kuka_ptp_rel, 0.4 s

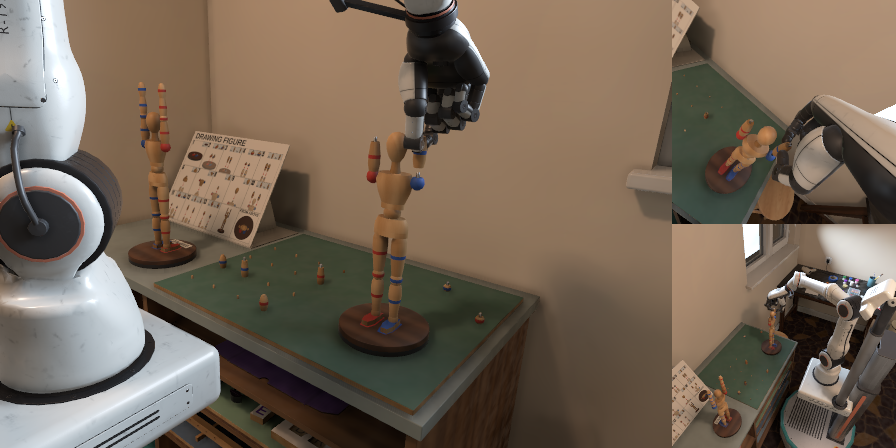R joints 36 -8 112 17 61 -75, 513 -195 335, 1 1 -100, 99 13 1, 3, tips 24 49 154, 26 82 157, 9 64 89, -14 60 79, -31 59 72. Torso joints 461. Base. Camera -158 -517 435, 78 56 -29, 59 -81 4

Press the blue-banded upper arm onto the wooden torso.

PTP_REL {A1 -0.10, A2 -0.38, A3 0.98, A4 1.00, A5 -1.44, A6 -0.70}
GRIP(0.3)
